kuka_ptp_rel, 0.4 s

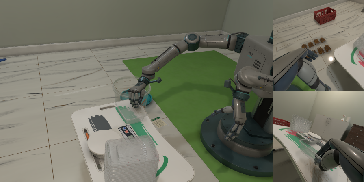R joints 87 28 58 57 23 -30 -74, 704 -54 295, 10 50 -86, 73 55 40, 0, tips 16 44 121, 21 59 122, 5 52 123, -12 52 119, -28 54 107. L joints 170 79 13 142 38 111 -48, 413 289 420, 46 -26 -85, 17 -91 37, 93, tips 15 10 122, 21 -103 119, 4 -105 123, -13 -106 119, -28 -102 98. Torso joints 246. Camera 902 923 1002, -16 -84 -52, -99 15 6

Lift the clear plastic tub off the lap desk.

R: PTP_REL {A1 2.36, A2 1.00, A3 -0.99, A4 2.52, A5 -0.42, A6 0.87, A7 1.08}
R: SET_thumb({thumb_x -0.6, thumb_y 2.4, thumb_z -0.6})
R: SET_index({index_x 0.1, index_y -1.0, index_z -0.1})
R: SET_middle({middle_x -0.3, middle_y -1.2, middle_z -0.9})
R: SET_ring({ring_x 0.0, ring_y -1.3, ring_z 0.8})
L: PTP_REL {A1 -10.31, A2 -4.73, A3 11.88, A4 -1.13, A5 2.04, A6 -2.68, A7 0.14}
L: GRIP(71.7)
L: SET_thumb({thumb_x 0.1, thumb_y -15.0, thumb_z 0.1})
L: SET_index({index_x 0.0, index_y 13.5, index_z 3.5})
L: SET_middle({middle_x 0.0, middle_y 15.5, middle_z 0.1})
L: SET_ring({ring_x 0.1, ring_y 14.9, ring_z 0.4})
L: SET_little({little_x 0.0, little_y 8.0, little_z 4.0})
